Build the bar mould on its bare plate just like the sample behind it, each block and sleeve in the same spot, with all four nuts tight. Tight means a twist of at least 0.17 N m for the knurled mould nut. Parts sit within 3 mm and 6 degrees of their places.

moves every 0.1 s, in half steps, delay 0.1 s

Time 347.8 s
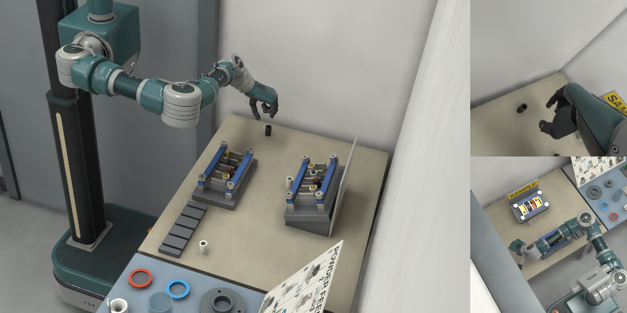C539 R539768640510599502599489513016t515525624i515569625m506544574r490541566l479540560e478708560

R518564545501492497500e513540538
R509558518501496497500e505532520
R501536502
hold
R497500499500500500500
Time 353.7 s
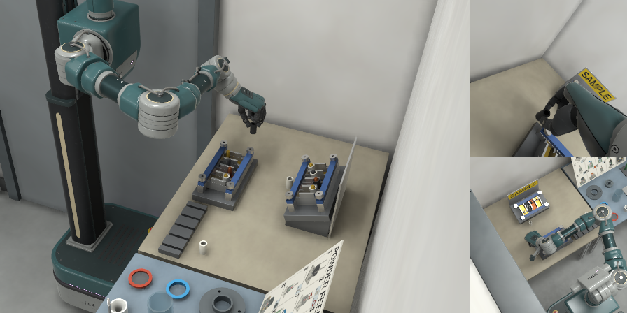C539 R524760608510599500599490489006t515532624i516562625m506545563r490542556l478542551e458702534

R450496397501524502500t502509497r500501500e418496436
R451504399499522503500e416502443
R453502404499522503500e415498447
R462514422499518503500
R472524446501512502500
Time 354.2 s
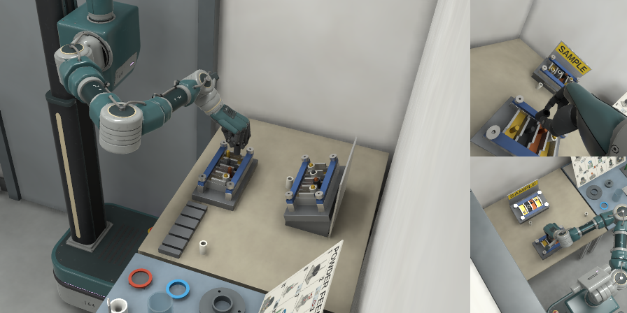C539 R512760582508600498595492470006t516532624i516562625m506545563r490543556l478542551e438702520

R487520475
R495508493498502501500
hold
hold
R499498503500500500500
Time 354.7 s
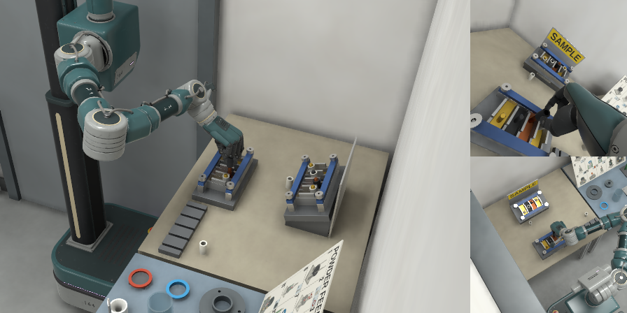C539 R509764577508600498594492466006t516532624i516562625m506545563r490543556l478542551e435704519

hold
hold
R499506504
R498514505
R498520505
R499518503
